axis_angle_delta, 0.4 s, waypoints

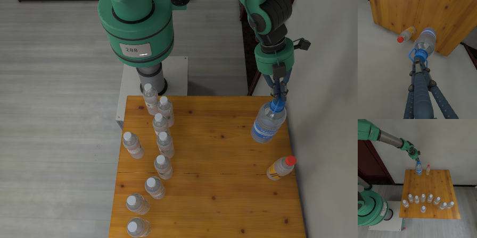R 542 555 408, 28 34 -90, -40 -81 -43, 10. Camera 959 268 1124, -42 -5 -91, -3 100 -4

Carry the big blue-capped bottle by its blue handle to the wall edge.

position: 0.4 6.3 -5.6; rotation: 0.89 -0.39 0.24 1.0; gripper: 0.0
